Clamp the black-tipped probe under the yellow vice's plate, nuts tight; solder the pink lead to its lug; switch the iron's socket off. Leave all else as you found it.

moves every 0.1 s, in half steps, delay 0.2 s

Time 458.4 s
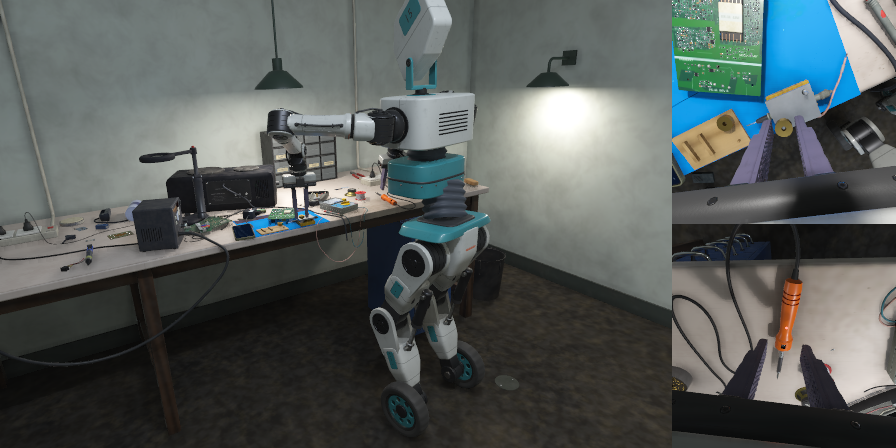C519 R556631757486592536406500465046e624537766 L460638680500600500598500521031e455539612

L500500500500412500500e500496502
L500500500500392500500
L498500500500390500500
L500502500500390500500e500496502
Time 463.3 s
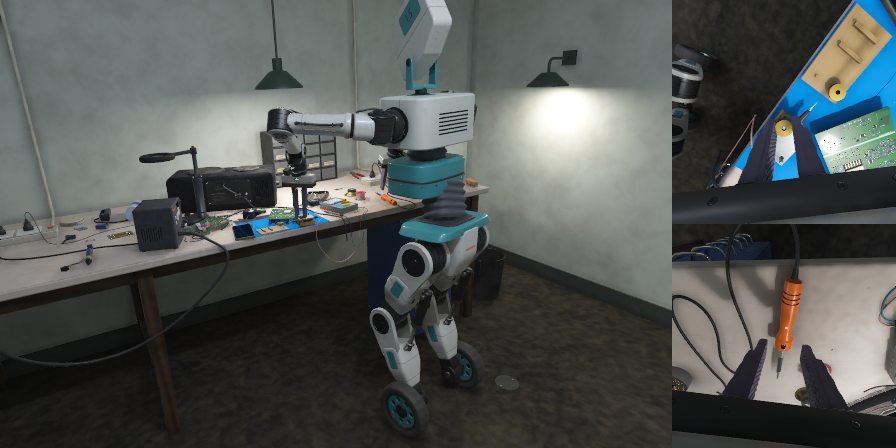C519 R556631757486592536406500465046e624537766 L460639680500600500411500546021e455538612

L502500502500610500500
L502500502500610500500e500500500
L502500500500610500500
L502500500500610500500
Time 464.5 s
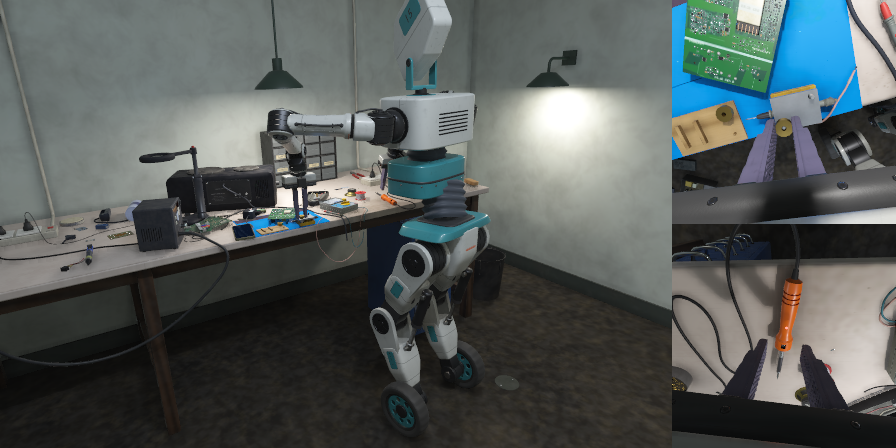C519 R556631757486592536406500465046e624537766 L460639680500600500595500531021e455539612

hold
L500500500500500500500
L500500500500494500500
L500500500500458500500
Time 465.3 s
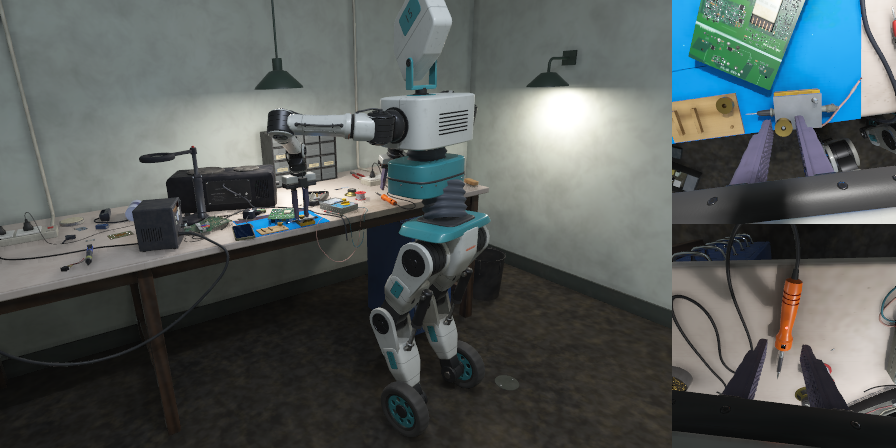C519 R556631757486592536406500465046e624537766 L460639680501600500581500559031e455539612

L500500500500398500500
L500498500500398500500
L500500500500398500500e500496502
L500502500500398500500
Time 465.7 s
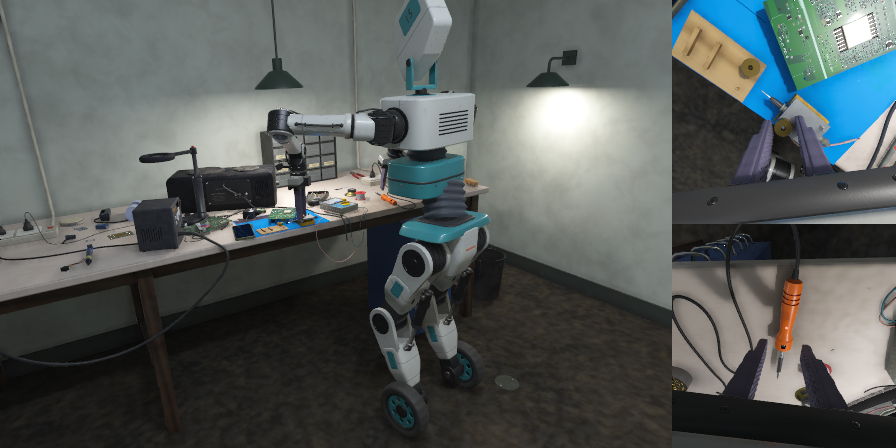C519 R556631757486592536406500465046e624537766 L460639680501600500507500600031e455539612

L500500500500398500500
L500500498500398500500e500496502
L500500500500398500500
L500500502500398500500
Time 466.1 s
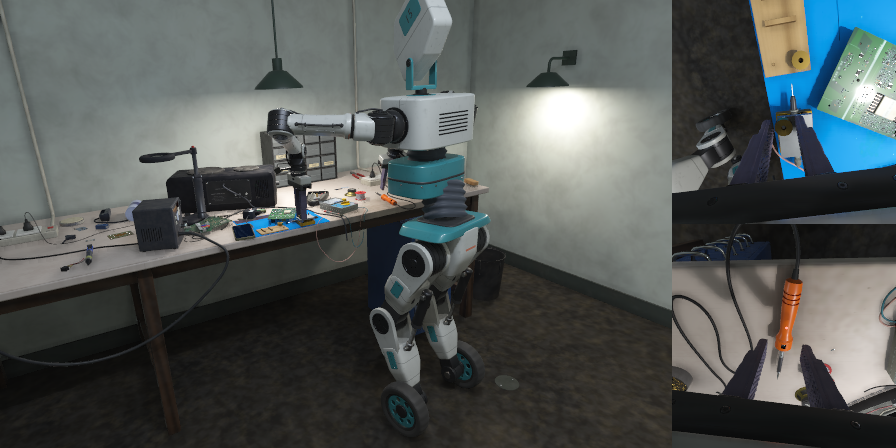C519 R556631757486592536406500465046e624537766 L460639680500600501435500576031e455539612

L500500500500398500500e500498502
L500500498500398500500
L500500500500398500500
L500500500500398498500e500496502
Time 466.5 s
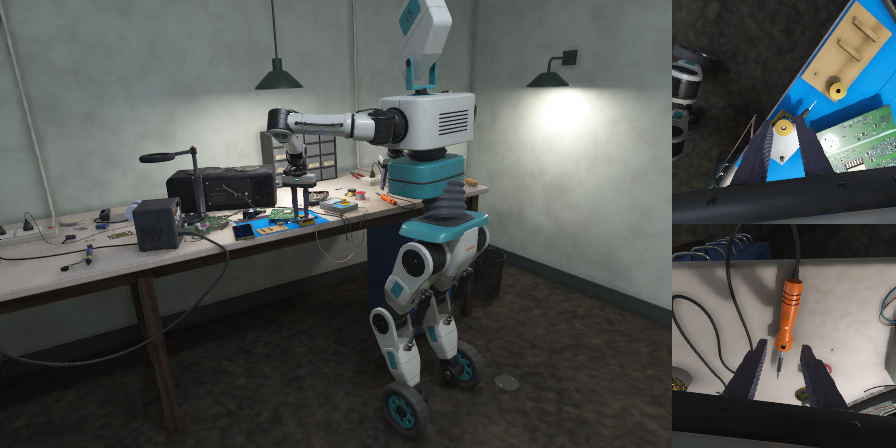C519 R556631757486592536406500465046e624537766 L460639680499600501400499509031e455538612

L500500500500398500500
L500500500500398500500
L500500500500400500500e500498500
L500500500500398500500
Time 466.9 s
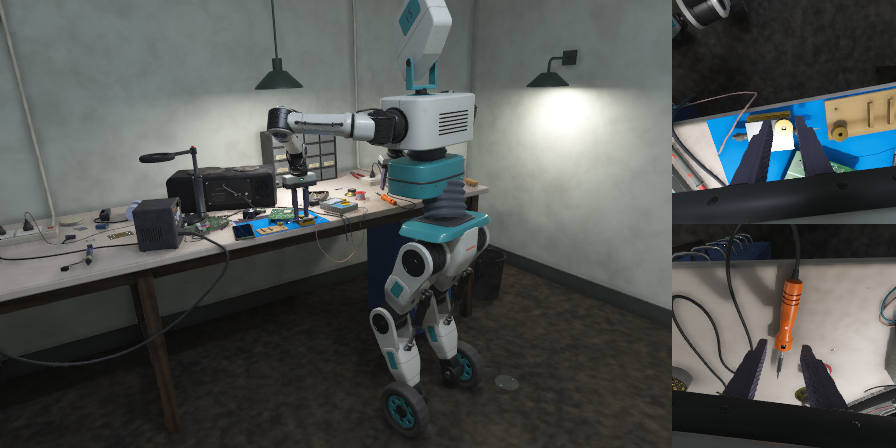C519 R556631757486592536406500465046e624537766 L460639680499600500422500437031e455538613

L500500500500398500500e501496504
L500500500500398500500
L500498500502404500469
L500500500502434500500e500496502
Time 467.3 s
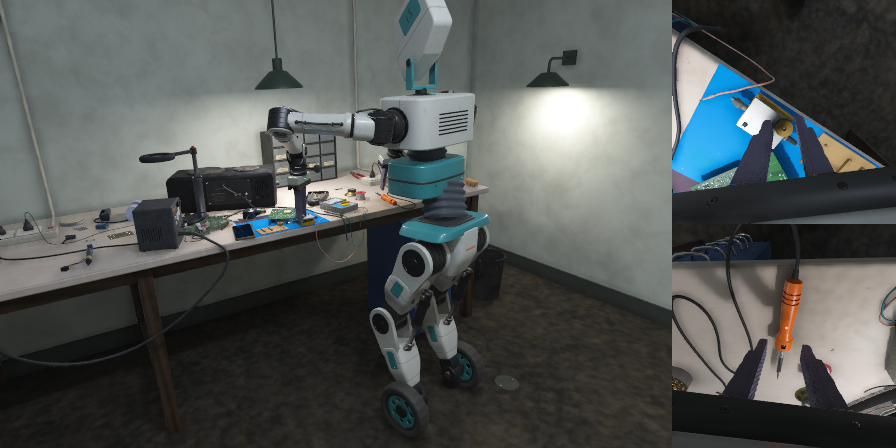C519 R556631757486592536406500465046e624537766 L460639680499600499488499401031e455538613

L500500500500466500500
L500500502500488500500
hold
hold
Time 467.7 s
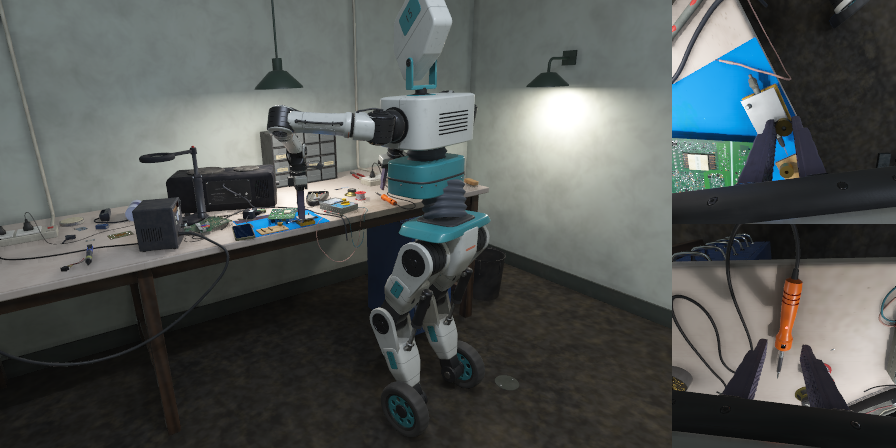C519 R556631757486592536406500465046e624537766 L460639680500600500521500402022e456537613

L500500500500500500500
hold
hold
L500500500500546500500
L500500500500592500500
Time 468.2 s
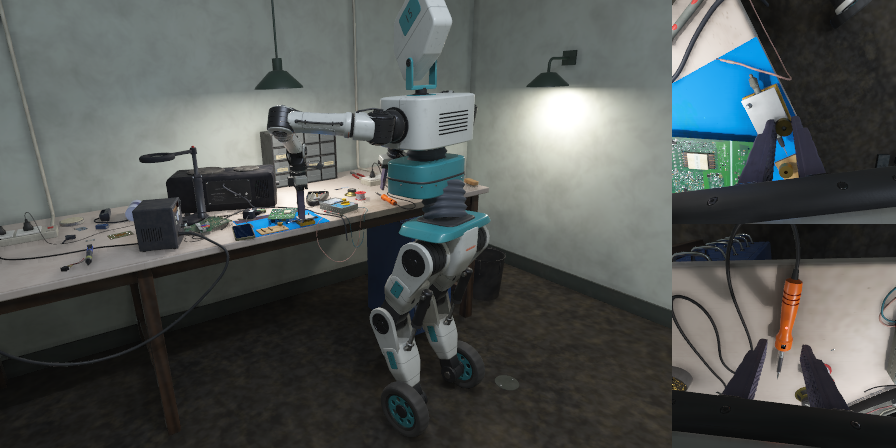C519 R556631757486592536406500465046e624537766 L460639680500600500521500402021e456537613

L500500500500608500500e500502500
L500500500500610500500
L500500500500610500500
L500500500500610500500e500500500
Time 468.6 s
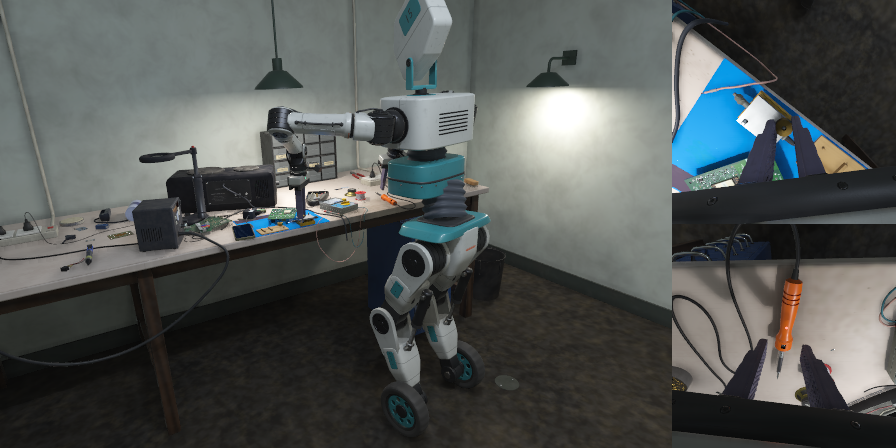C519 R556631757486592536406500465046e624537766 L460639680499600500468500405021e455538613

L500500500500610500500
L500500500500610500500
L500500502500610500500e500500500
L500502502500606500500
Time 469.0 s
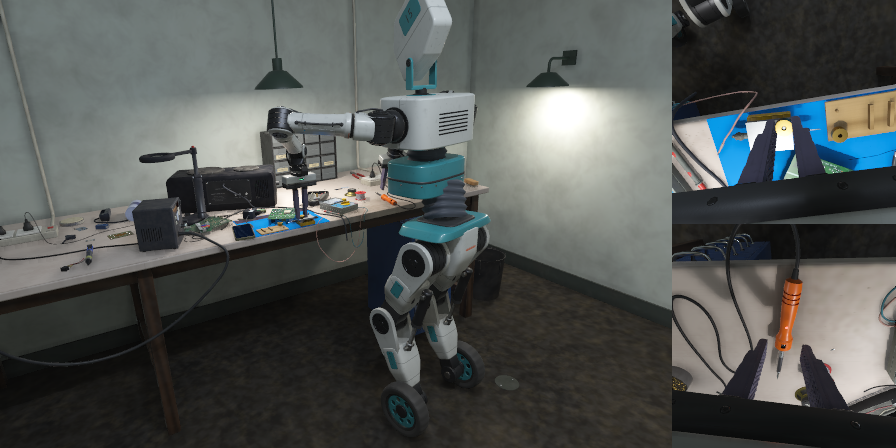C519 R556631757486592536406500465046e624537766 L460639680500600501404500470021e455539612

L500504502500580500500
L500508500500552500500
L500512500500538500500
L500516500500540500500e500502510
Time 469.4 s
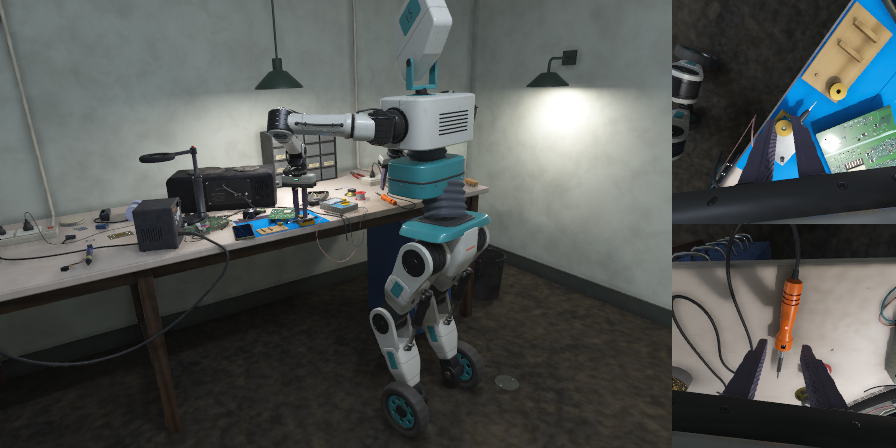C519 R556631757486592536406500465046e624537766 L460639680500600500407500537021e455539612

L500516500500568500500e500502510
L500516500500596500500e500504502
L500516500500608500500e500506500
L500516500500604500500e500506500
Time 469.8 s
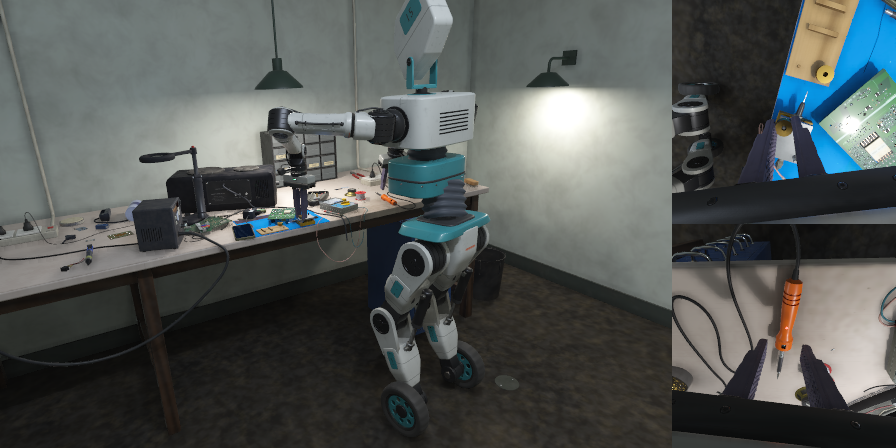C519 R556631757486592536406500465046e624537766 L460639680500600500432500573021e455538612

L500516500500582500500
L500514500500562500500
L500514500500560500500
L500514500500562500500
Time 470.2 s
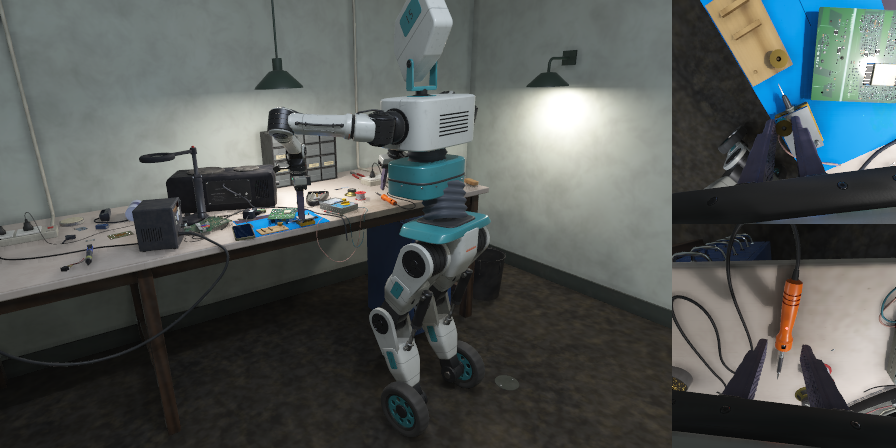C519 R556631757486592536406500465046e625537766 L460639680500600500493500600021e455539612

L500514500500554500500
L500514500500542500500e499504506
L502514500500526498500e499502506
Le500500502
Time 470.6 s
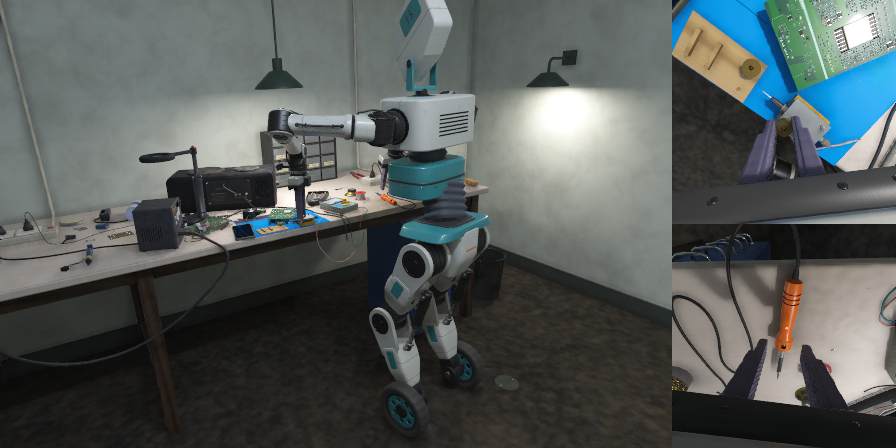C519 R556631757486592536406500465046e624537766 L460639680500600500533500594022e455539612

hold
L502514500500502500500
hold
hold
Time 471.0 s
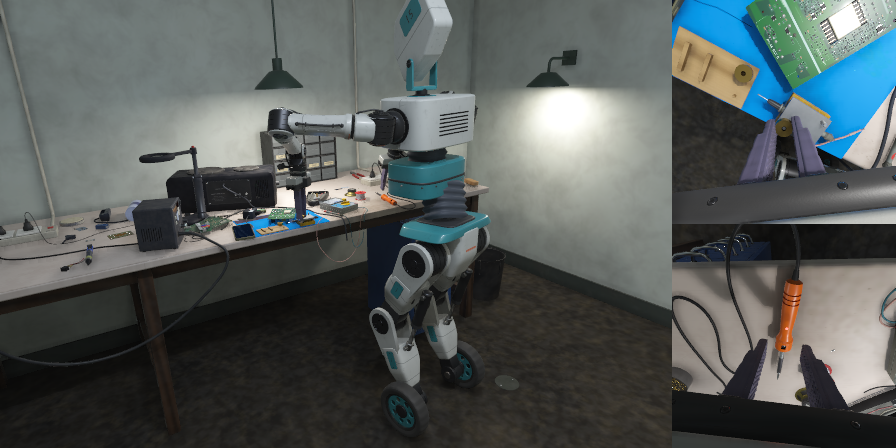C519 R556631757486592536406500465046e625537766 L460639680500600500540500592022e455539612

L502514500500532500500
L502514500500558500500
L502512500500544498500
L502510500500518498500
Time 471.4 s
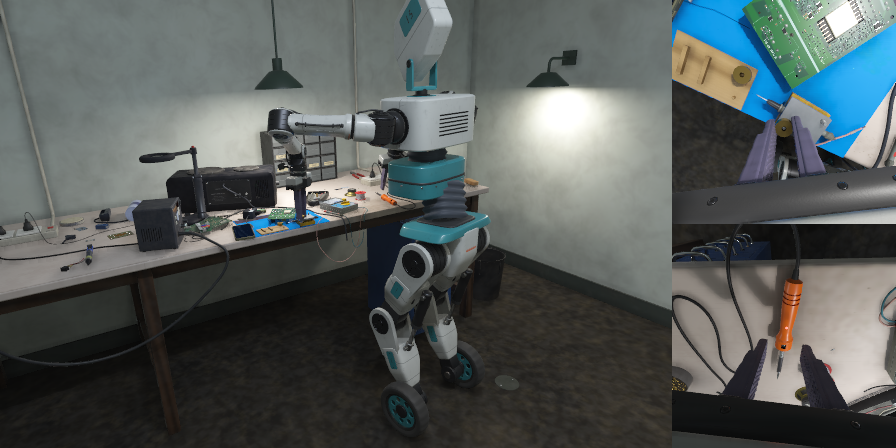C519 R556631757486592536406500465046e625537766 L460639680500600500553500585023e455539612

hold
hold
L502504500500496500500
L502500500500494500510
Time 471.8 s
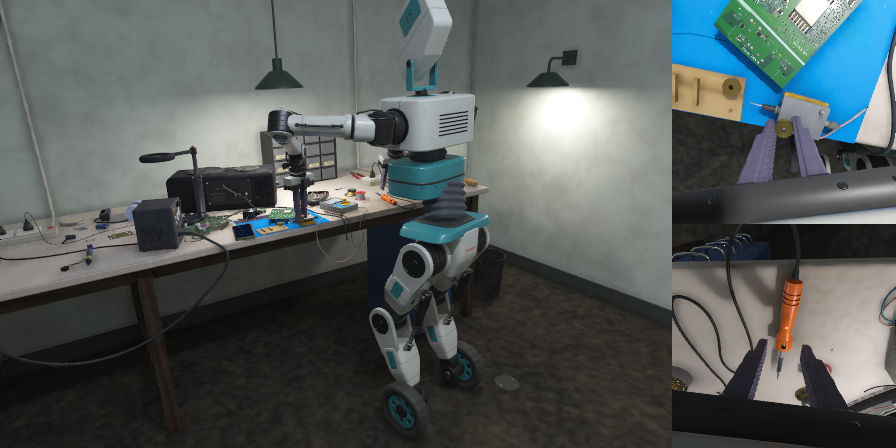C519 R556631757486592536406500465046e624537766 L460640680500600500564500577023e455540612

L502500500500494500500
hold
hold
L500500500
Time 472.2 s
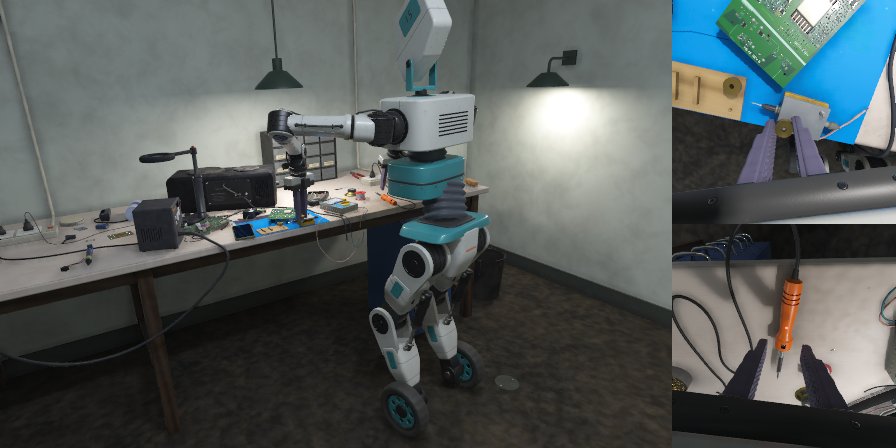C519 R556631757486592536406500465046e624537766 L460640680500600500562500578023e455540612

hold
L500498500500498500500
L500484500500490500500
L498472500500478500500
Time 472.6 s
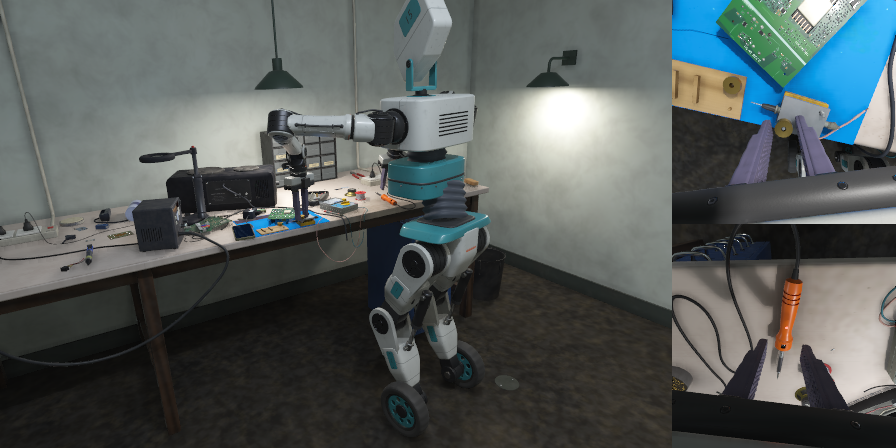C519 R556631757486592536406500465046e625537766 L460640680500600500561500579033e455540612

L494472499500452500500e501482494
L489480498500428500500e501484494
L483488498500414500500e501490494
L479496497500408498500e501496494
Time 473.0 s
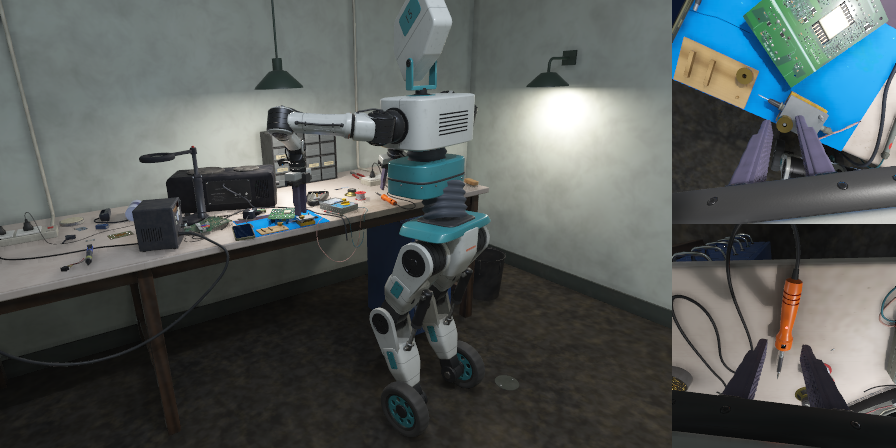C519 R556631757486592536406500465046e624537766 L459634680500600500531500595033e455536611

L475498498500406500500
L475502498500406500500
L475504498500406500500
L475506498500406500500e500498500
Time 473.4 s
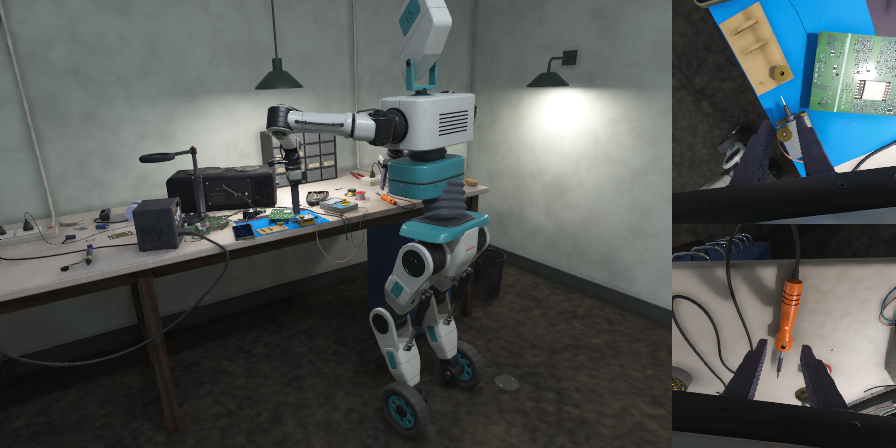C519 R556631757486592536406500465046e624537766 L454633679500600501462500592033e455537610

L477506497500406500500e500494502
L477504497500406500500e500496502
L475504498500406500500
L475504499500406500500
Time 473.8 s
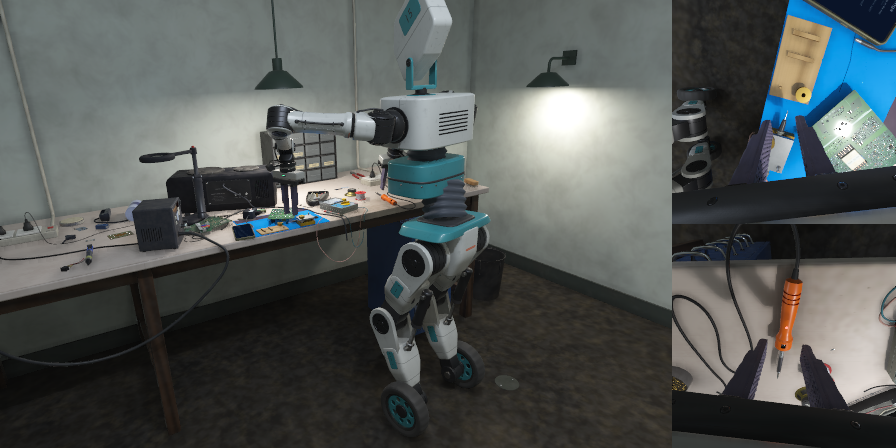C519 R556631757486592536406500465046e624537766 L449635678500600501410500544033e455536610

L475504498500406500500
L475504498500408500500e501494504
L476504495500406500500e500502500
L477504497500408500500e498516500
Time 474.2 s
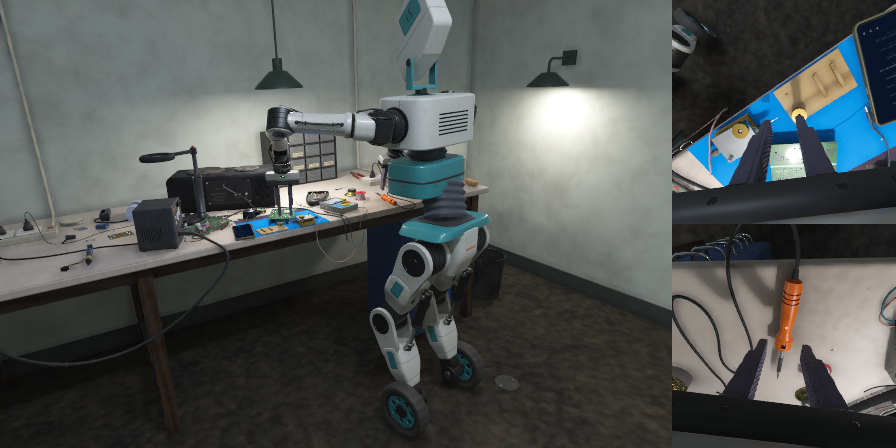C519 R556631757486592536406500465046e624537766 L444635678500600501401500484033e455537610

L479506497500418500500
L481502498500434500500
L489502498500462500500
hold
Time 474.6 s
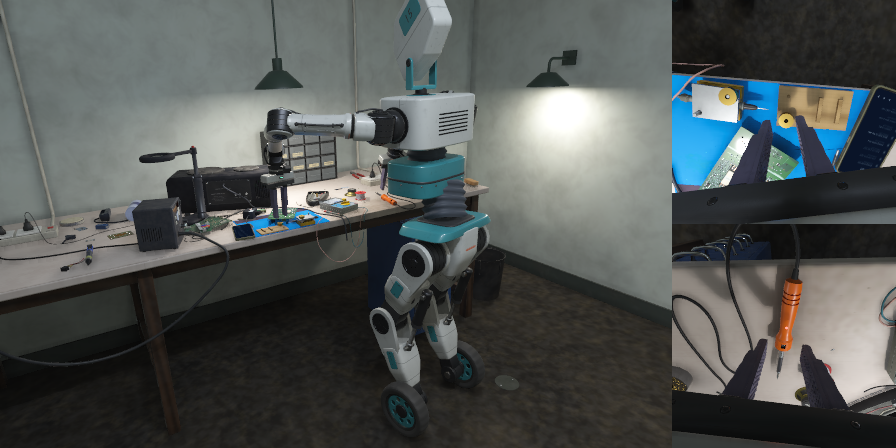C519 R556631757486592536406500465046e624537766 L438636677500600500435500424033e455539610

L500500500500498500500
hold
hold
L500522502
L500542502
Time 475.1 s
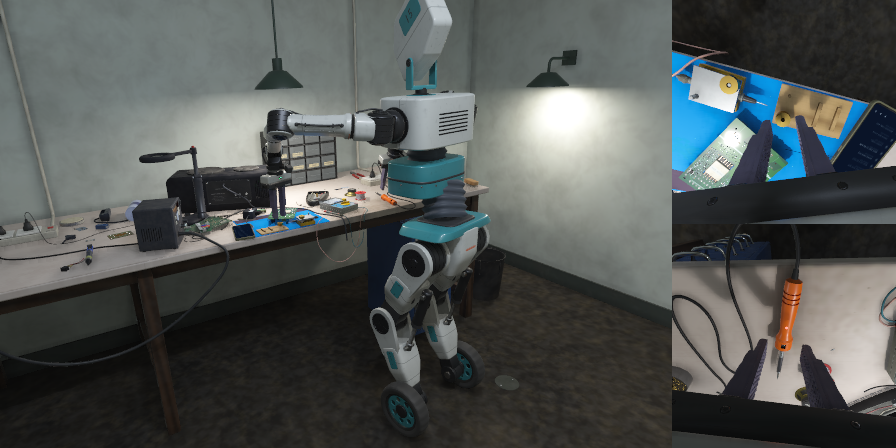C519 R556631757486592536406500465046e624537766 L438636677500600500440500420033e455539610

L500542500
L500528500500500502467
L500516500
hold
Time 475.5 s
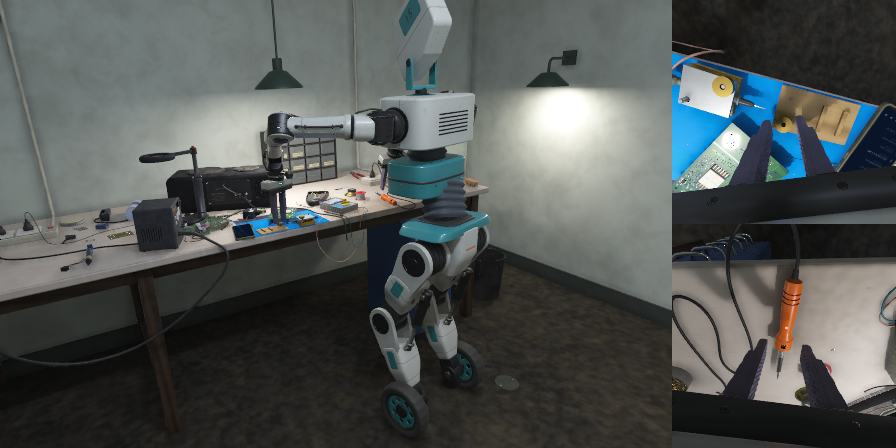C519 R556631757486592536406500465046e624537766 L438644677500600500440500420033e455543612

L500502500
hold
hold
hold
hold
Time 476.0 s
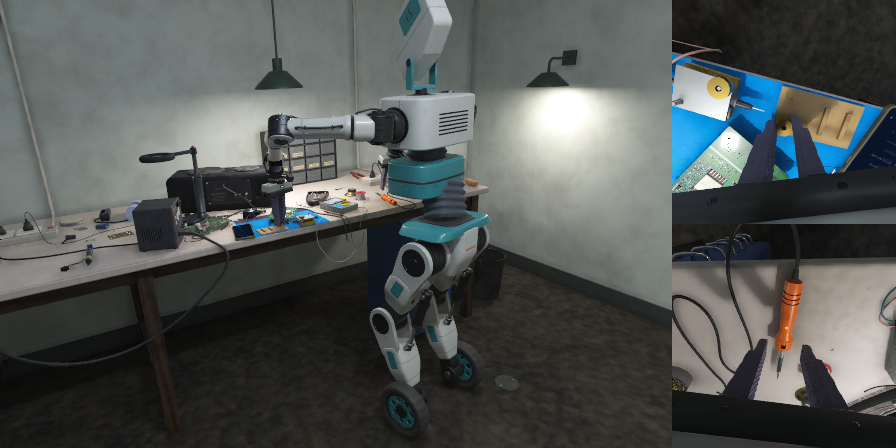C519 R556631757486592536406500465046e624537766 L438645677499600500440500420021e455543613

L500478500
L500458500500496500500
L505450503500470500500e501470496
L515458505500440498500
L534472515500420498500
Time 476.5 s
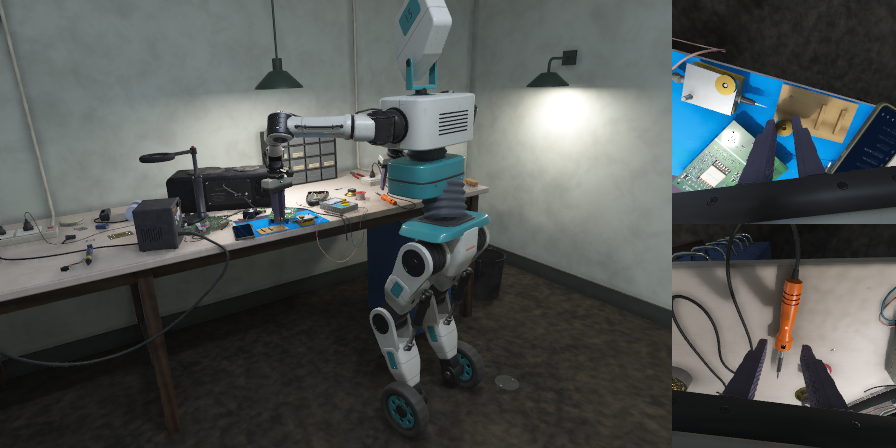C519 R556631757486592536406500465046e624537766 L439638677499600500448500415021e455540611

L552488519500408500500
L559496526500402500500e503486522
L561500525500402498500e504484528
L561504525500402498500e504488528
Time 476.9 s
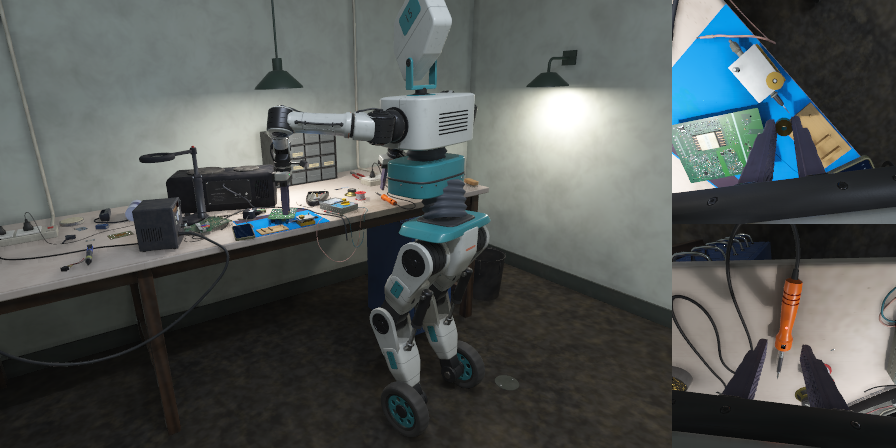C519 R556631757486592536406500465046e624537766 L448634682499600500512500401021e456536613

L559504524502404500500e504492528
L552504521502416500500e504494528
L543502517500432500500e504492520
L525502509500460500500
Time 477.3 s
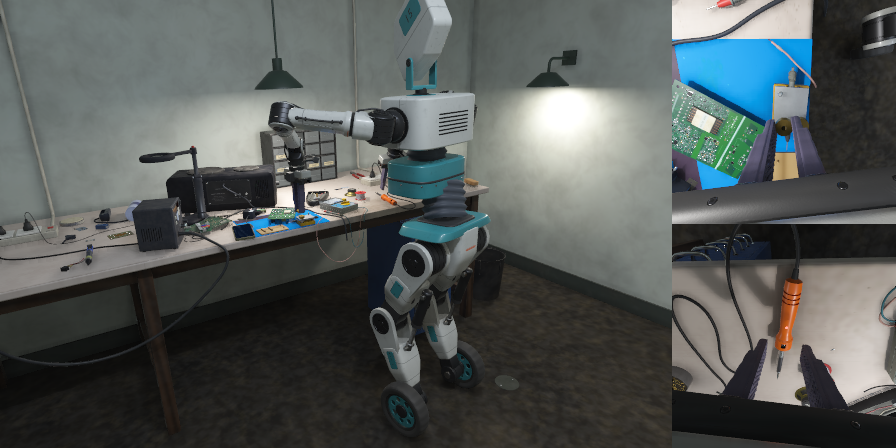C519 R556631757486592536406500465046e624537766 L460635686500600500568500427021e456534618

L509500502
hold
hold
L505502511
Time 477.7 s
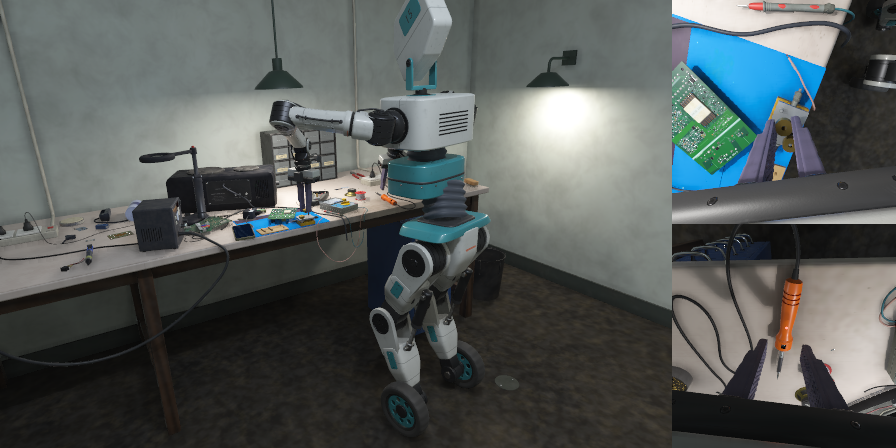C519 R556631757486592536406500465046e624537766 L464635688500600500584500445021e457533622

L511502520
L513500520
L507500515500498500500
L504504507
